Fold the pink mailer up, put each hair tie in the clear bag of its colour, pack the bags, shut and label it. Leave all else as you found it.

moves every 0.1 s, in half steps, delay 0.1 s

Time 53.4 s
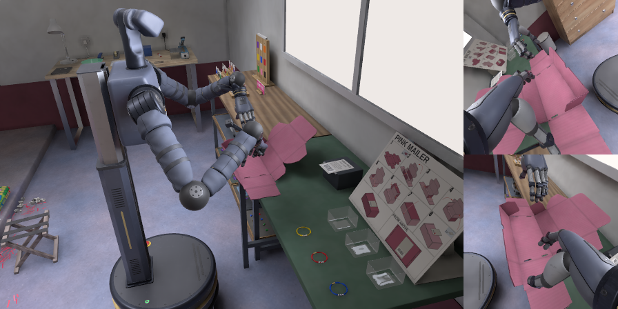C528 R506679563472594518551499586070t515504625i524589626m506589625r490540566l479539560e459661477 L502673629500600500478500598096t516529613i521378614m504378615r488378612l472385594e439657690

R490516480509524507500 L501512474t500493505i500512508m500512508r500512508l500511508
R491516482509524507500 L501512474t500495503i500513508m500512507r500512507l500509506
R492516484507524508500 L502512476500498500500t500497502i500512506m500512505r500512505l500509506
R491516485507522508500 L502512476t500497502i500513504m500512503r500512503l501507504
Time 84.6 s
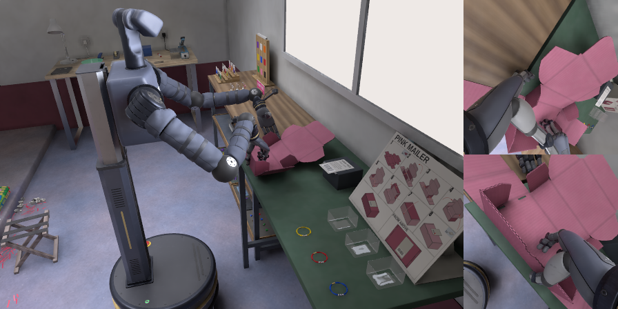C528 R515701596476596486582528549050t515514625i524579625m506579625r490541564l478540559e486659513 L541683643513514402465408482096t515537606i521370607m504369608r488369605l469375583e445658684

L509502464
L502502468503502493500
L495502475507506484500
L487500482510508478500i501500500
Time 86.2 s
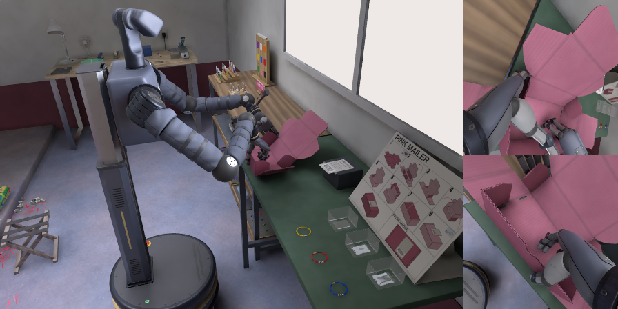C528 R515701596476596486583528549050t515514625i524579625m506579625r490541564l478540559e486659513 L534685632509527404432432474096t515537606i521370606m504369608r488369605l469375583e432664687

L475514489517508466500
L472516489515506467500
L472518489515506467500
L469518488515504470500i501502502
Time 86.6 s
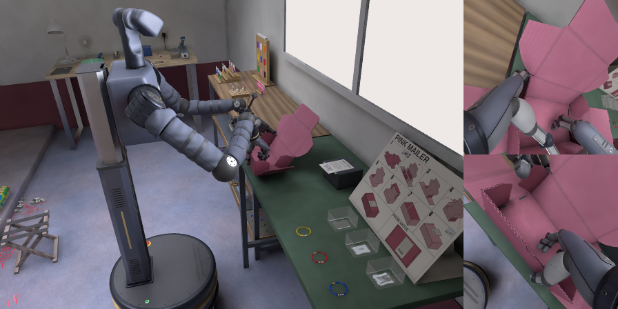C528 R515701596476596486583528549050t515514625i524579625m506579625r490541564l478540559e486659513 L528688630514537408414458470096t515537606i522369606m504369608r488369605l469375583e422667689

L467514487511502475500
L469512488507502480500i500503503
L475514489506502483500i499504503
L482518490507502484500i498504503
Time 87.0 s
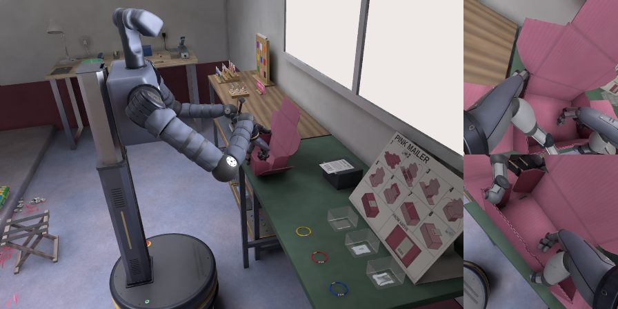C528 R515701596476596486583528549050t515514625i524579625m506579625r490541564l478540559e486659513 L521690629521540411408476468096t515537606i523368606m504369608r488369605l469375583e413670689

L489522493507502484500i498505503
L491522493505502485500i498505504
L495520496
L497518495502500499500t493499501
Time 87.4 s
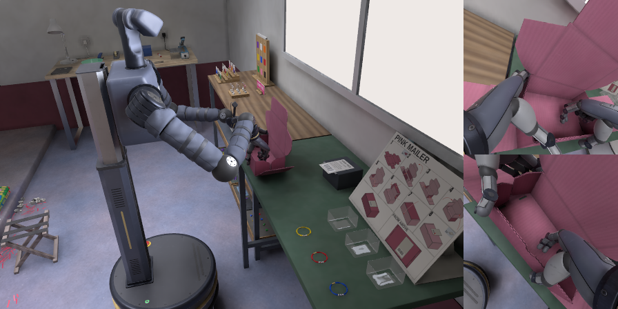C528 R515701596476596486583528549050t515514625i524579625m506579625r490541564l478540559e486659513 L520692628525541412406487468096t522537605i521370607m504369608r488369605l469375583e409670689

L499516494t492499501
Lt491498501
R497512495 Lt490498501
R494496494 Lt489498501
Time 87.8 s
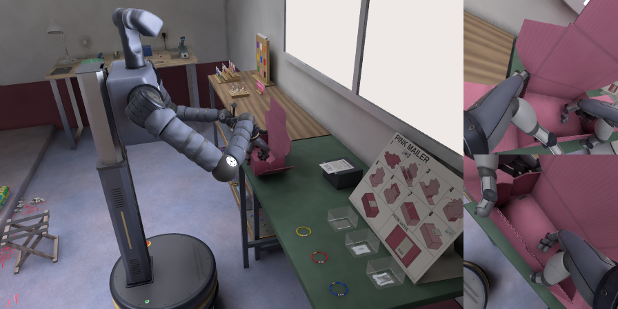C528 R515701596475596486582528549050t515514625i524580625m506580625r490541564l478540559e486659513 L520692628525541412406487467096t522537606i521370607m504369608r488369605l469375583e409671689

R489478493 Lt487498501
R484460493499498503500e513484495 Lt486498501i499504502
R482446490502494499500t500494500i500502500m500503500r500500502l500499501 Lt485498500e499498503
R488438484504486495500 Lt484498500
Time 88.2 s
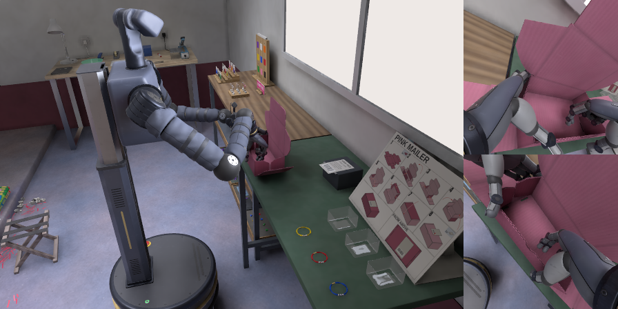C528 R512693594475596485581529550050t515516625i524582625m506581625r490541565l478539559e488656511 L520692628524541412406486467096t520537606i521371608m504369608r488369605l469375583e409670689

R496432477508476490500 Lt484498500i500502501
R500434469510472489500 Lt484497500
R508438463513472487500
R514448454517474485500 Lt483497500
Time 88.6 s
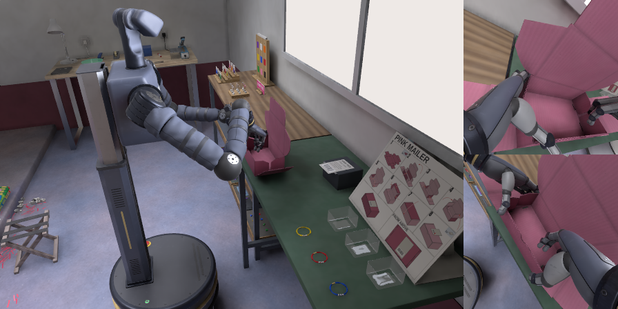C528 R512679588486598489572517567057t515511625i524583625m506583625r490541566l478539560e488650501 L520692628524541412407486467096t518537606i520371607m504369608r488369605l469375583e410670690

R521460445519476484500 Li501501501
R525472436520478483500
R529480431523480484500
R530488426523482484500
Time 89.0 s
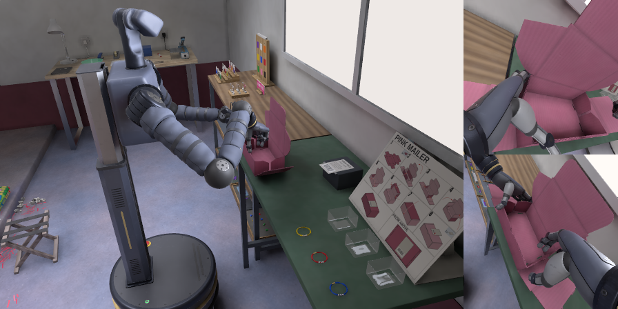C528 R517671575501600503560497580057t515511625i524583625m506583625r490541566l478539560e479645481 L520691628524541412407485467096t517537606i521371607m504369608r488369605l469375583e410670690

R531492423525484483500
R530500421526486485500 Li501501501
R529506420527488484500
R529510420528490485500
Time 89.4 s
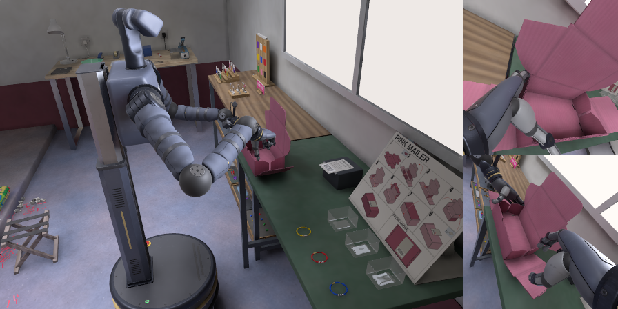C528 R523671559512597522549474583057t515511625i524583625m506583625r490541566l478539560e463636461 L520691628524541412407485467096t517537606i521370607m504369608r488369605l469375583e410670690

R529514420527494486500
R527516425526494485500e444484468
R528516430524494486500e444524485
R520512448518496491500e459530494
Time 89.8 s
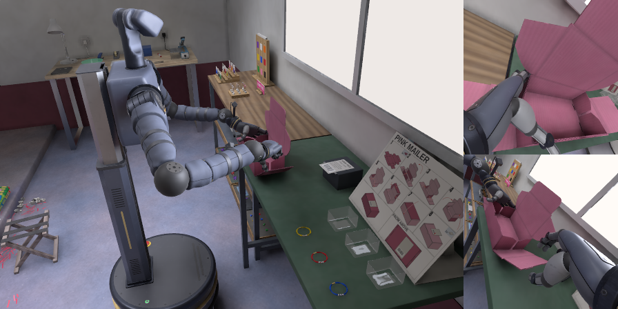C528 R528673542521589541542454578057t515511625i524583625m506583625r490541566l478539560e450632453 L520691628524541412407485467096t517537606i521370607m504369608r488369605l469375583e410670690

R508506479509498495500
hold
hold
R501502502 Li500502502
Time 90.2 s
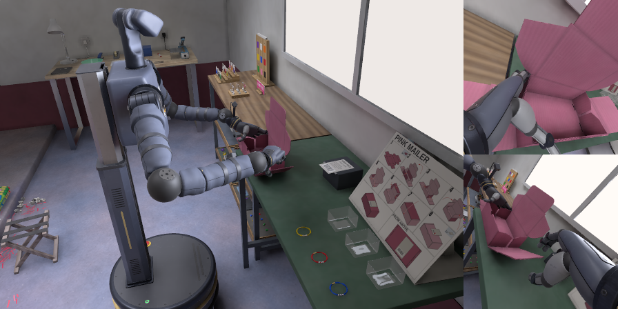C528 R529673540523586545540450577057t515511625i524583625m506583625r490541566l478539560e447634453 L520691628524541412407485467096t517537606i521370607m504369608r488369605l469375583e410670689

hold
hold
R498500501 Lt484496501
hold
hold
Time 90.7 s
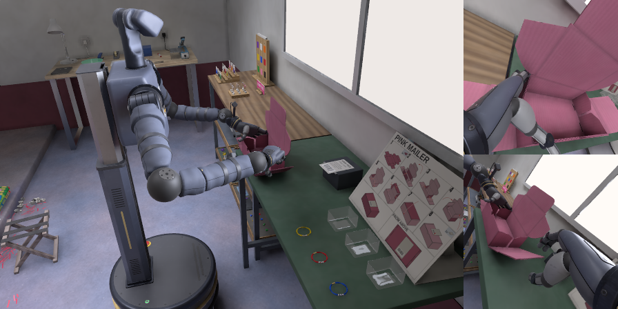C528 R529673539523587544540450577057t515511625i524583625m506583625r490541566l478539560e447633453 L520691628524542412407485467096t517537606i521370607m504369608r488369605l469375583e410670689

hold
hold
Re492524507
Re485548514
Re482558520
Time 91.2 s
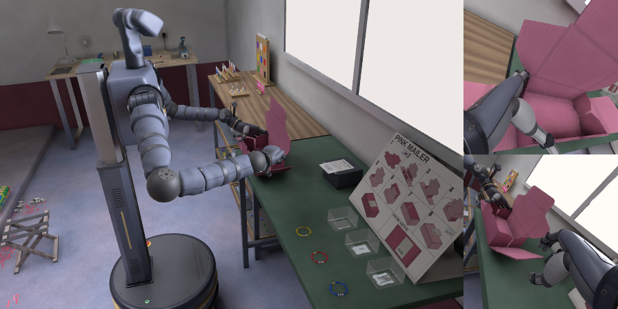C528 R529673539523586545540450577057t515511625i524583625m506583625r490541566l478539560e446638455 L520691628524542412407485467096t517537606i521370607m504369608r488369605l469375583e410670689

Re482562525 Li500503502
Re482568532
Re484570540
Re486570546
